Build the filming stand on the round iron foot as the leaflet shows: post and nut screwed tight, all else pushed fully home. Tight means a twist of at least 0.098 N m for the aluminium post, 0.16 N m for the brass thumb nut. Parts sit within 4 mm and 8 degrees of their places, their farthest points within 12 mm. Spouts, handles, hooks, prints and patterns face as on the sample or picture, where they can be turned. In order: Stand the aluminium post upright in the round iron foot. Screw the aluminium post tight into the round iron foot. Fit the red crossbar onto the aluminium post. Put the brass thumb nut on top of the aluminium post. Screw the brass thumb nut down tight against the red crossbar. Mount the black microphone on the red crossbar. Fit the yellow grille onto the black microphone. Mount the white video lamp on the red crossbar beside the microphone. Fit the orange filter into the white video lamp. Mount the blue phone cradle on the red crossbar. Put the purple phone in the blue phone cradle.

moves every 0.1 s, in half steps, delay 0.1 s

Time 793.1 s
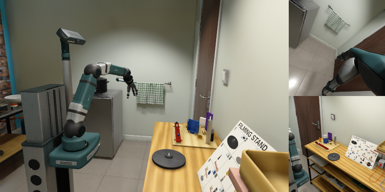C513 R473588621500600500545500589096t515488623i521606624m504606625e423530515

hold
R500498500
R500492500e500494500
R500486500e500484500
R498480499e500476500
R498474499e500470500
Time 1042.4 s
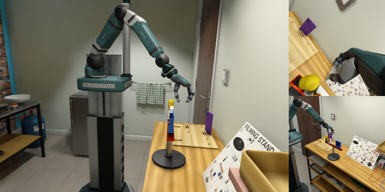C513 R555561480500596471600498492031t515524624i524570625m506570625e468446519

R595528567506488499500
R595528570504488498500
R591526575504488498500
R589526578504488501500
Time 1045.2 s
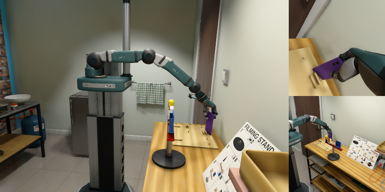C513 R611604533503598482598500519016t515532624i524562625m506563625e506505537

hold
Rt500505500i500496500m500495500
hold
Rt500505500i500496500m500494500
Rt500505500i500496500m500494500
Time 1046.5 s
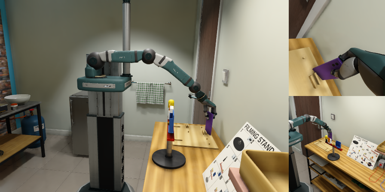C513 R611604533503598482598500519003t515538624i524556625m506556626e506505537

hold
R498488499m499492496
R498476499502502501500
R500462497503504500500
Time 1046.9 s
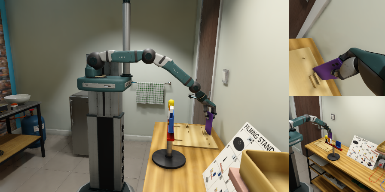C513 R611603533503598482598500519003t515537624i523556625m507555626e506505537

R497452490506508502500
R492438471512522507500
R486434452520536513500
R479444439527548518500
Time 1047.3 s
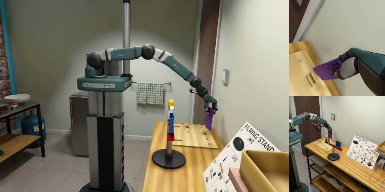C513 R610594531500599487599502511003t515537624i523556625m506555625e505497536

R474462432528554519500
R469470431528556516500
R462474431527558518500
R455472433527558518500
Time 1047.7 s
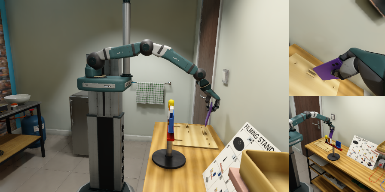C513 R604584518487599510596515475003t515537624i523556625m506555625e503492529

R452474438524558518500
R448474443522560517500
R443476446521560516500
R439474451519560517500
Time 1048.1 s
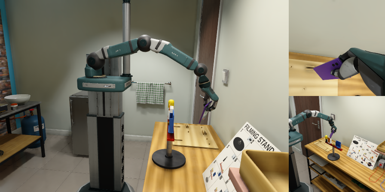C513 R594579506485593534573534441003t515537624i523556625m506555625e499486522

R436472456518560519500
R435470460517562518500
R433470466515562519500
R431468472514560521500
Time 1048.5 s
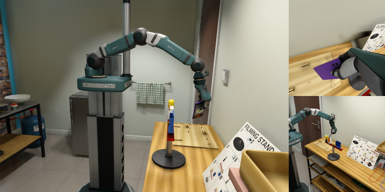C513 R581573497494585552536551422003t515537624i523557625m506555625e494477517

R430464477513560520500
R432462483510562520500
R434460487509562522500
R435456493507560523500
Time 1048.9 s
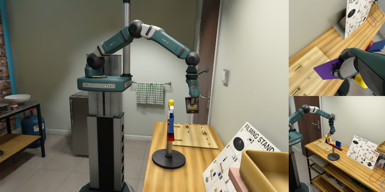C513 R567565493508580559490560421003t515537624i523557625m506555625e487467515

R437452497505560526500
R440448502504560528500
R445446506501560528500
R450444510498558529500
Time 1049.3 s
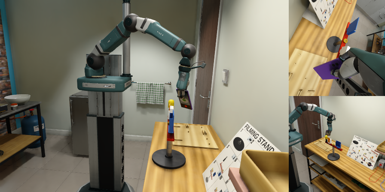C513 R554555491521580556446557438003t515537624i523557625m506555625e481460515

R453442512496558532500
R459438514493556532500
R465438516490554536500
R470438520488554536500
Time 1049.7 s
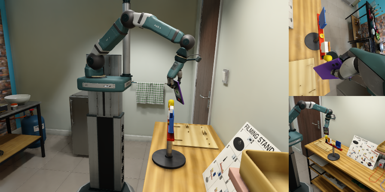C513 R544543493524587542414540467003t515537624i523556625m506555625e477455517

R476440522484552538500
R483442522481550538500
R487448520479544537500
R493468512486526525500t500516494m500493497
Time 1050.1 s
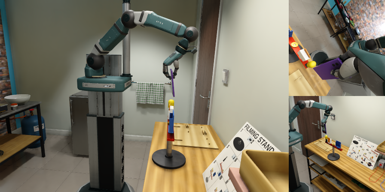C513 R538531496513596524401513501003t515537624i523556625m506555625e479455519

R496490505496510509500
hold
hold
B501500500
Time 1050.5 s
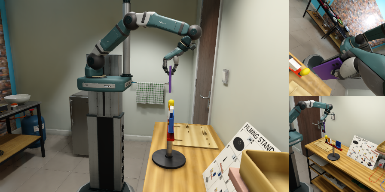C513 R536527498504599516401502513003t515538624i523556625m506555626e481457520

B506500500
B517500500
B530500501
B542500501
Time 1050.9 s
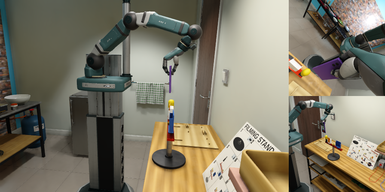C513 R536527494504599516401502513003t515538624i523556625m506555626e480457513

B551500501
B558500501
B562500502
B565500502
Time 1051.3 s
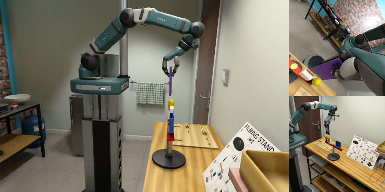C513 R534527474504599516401502513003t515538624i523556625m506555626e478457496

B565500502
B562500502
B557500501
B549500501
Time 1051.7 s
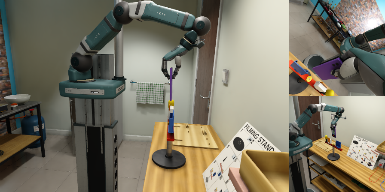C513 R530527447504599517401502512003t515538624i523556625m507555626e475457469

B539500501
B528500501
B516500500
hold
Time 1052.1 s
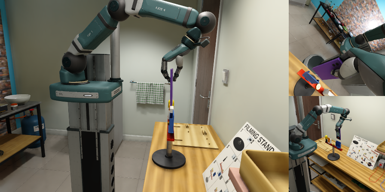C513 R529527429504598517401502512003t515538624i523556625m507555626e473457452

hold
hold
hold
hold
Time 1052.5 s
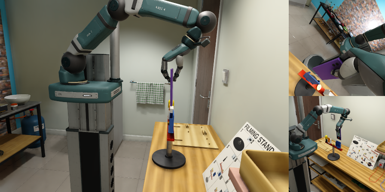C513 R529527429504599516401502512003t515538624i523556625m507555626e473457450

R500512510501496498500
R503526522502490497500
R504534521502490494500
R502532514501494496500
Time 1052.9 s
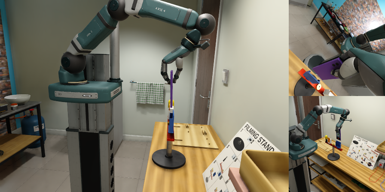C513 R529530431505598518400503509003t515538624i523556625m507555626e473457451

R498520506501496498500
R499506502
hold
hold
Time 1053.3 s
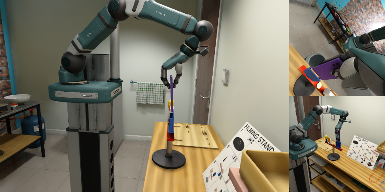C513 R529534433506598519400505505003t515538624i523556625m507555626e473457452

hold
hold
hold
R496504499
R493510500502500501500
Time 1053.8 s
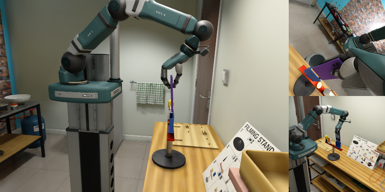C513 R529535433506598519400505505003t515538624i523556625m507555626e473457452

R493512500
R497512500
R503512500
R506512499
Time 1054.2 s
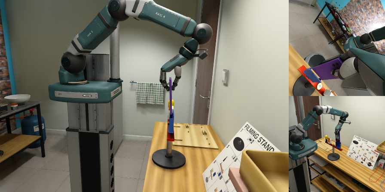C513 R528537433505598519400505505003t515538624i523556625m507555626e473457452

R506512499
R506512499
R506512499
R503514500
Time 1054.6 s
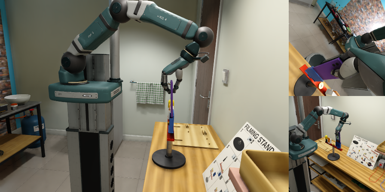C513 R530540433505598519400504505003t515538624i523556625m507555626e475459451

R500516500499500502500
R500514500500500503500
hold
R501506498
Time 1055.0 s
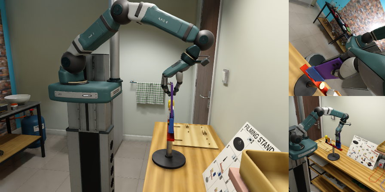C513 R530542433504598519400503505003t515538624i523556625m506555626e476461451

hold
hold
R503516500500500503500t501518493i499491497m499491496
R506528499502502507500t502528487i498486494m499486493
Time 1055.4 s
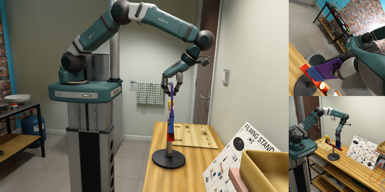C513 R530543432504598519400503505003t515538624i523556625m506555626e476461451

R506534499t503531485i498485494m499484492
R501534498500500503500
R497534500t503531485m497484492
R496534502i496486494m496484491
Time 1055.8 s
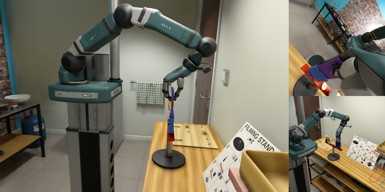C513 R530549432501598520400500506002t516538624i525555625m507555625e479466450

R499534502
R499534502t503532484m500485492
R497536500
R496534502
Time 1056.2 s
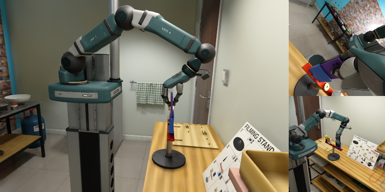C513 R530555432501598520400500506002t516538624i524555625m509554625e481467449

R497524500
hold
hold
R497508500t502525489i497489496m496488494
R496502499t501509497i499496498m498496498
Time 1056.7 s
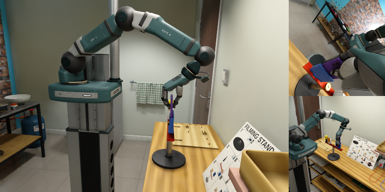C513 R530556432501598520400500506002t516538624i524555625m509554625e481468449

R497502500t500499500i500501500m501501500
R497500500t500497500i501503500m502503500
R497484500t500496500i500505500m502505500
R497464500t500485499i500517500m501518499
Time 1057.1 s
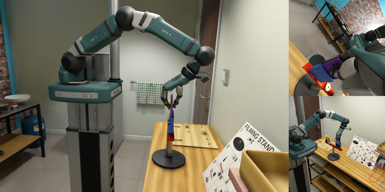C513 R530556432501598520400500506007t515534625i524557625m509556625e481468449

R499438502t500474499i500522501m500524500
R496420502498500499500t500481499i500518500m499519500
R475422503497502490500t500491500m497510500
R448436506493502480500
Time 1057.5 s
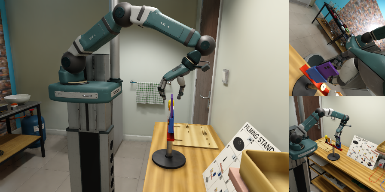C513 R530544432502598520400500506050t515513624i524578625m509578625e477462451

R420454509489504469500
R403470512486506462500
R402482516486506462500
R414486517488504466500
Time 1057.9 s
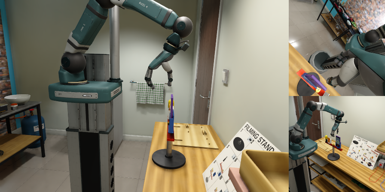C513 R515534434523596512403523508054t515512624i524581625m507582625e454441457

R449492511493502480500
hold
R502502501
hold
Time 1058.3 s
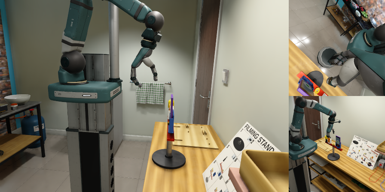C513 R504531436540592505408539508054t515512624i524581625m507582625e436433463

hold
hold
hold
hold
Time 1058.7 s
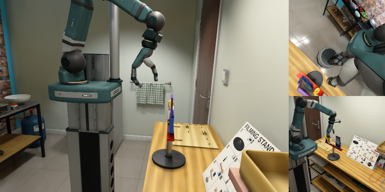C513 R504531436539592506408539508054t515512624i524581625m507582625e436433463

hold
hold
hold
hold
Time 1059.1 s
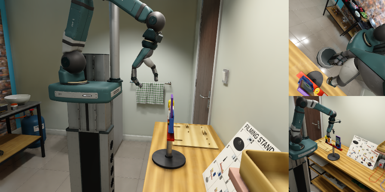C513 R504532436539592506408538508054t515512624i524581625m507582625e436433463

hold
hold
hold
hold
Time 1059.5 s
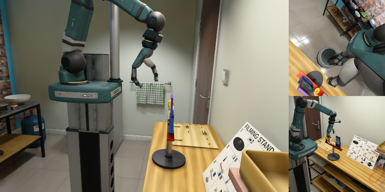C513 R504532436539592506408538508054t515512624i524581625m507582625e436433463

hold
hold
hold
hold
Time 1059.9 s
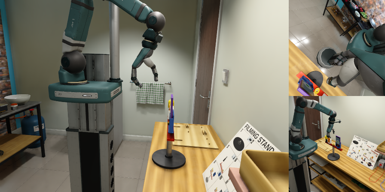C513 R504532436539592506408538508054t515512624i524581625m507582625e436433463

done
